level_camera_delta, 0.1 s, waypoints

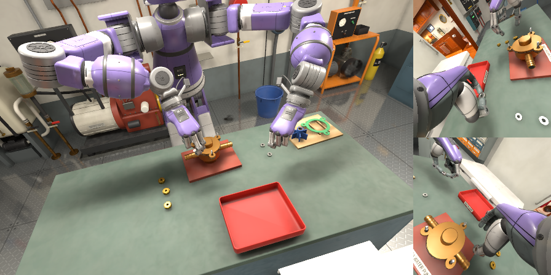R -96 464 493, 0 100 0, 57 0 -82, 45, tips 15 17 124, 24 77 125, 6 77 125, -10 41 66. L 173 491 491, 0 100 0, 66 0 75, 5, tips 18 -32 107, 18 -59 108, 6 -45 63, -10 -44 55. Base. Camera 607, -8 66 75, 99 12 0

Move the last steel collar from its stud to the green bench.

R533505545500502500501t500500500r500500500 L516561496500499499495t500494497i501508496m500500500r500500500 B500500500
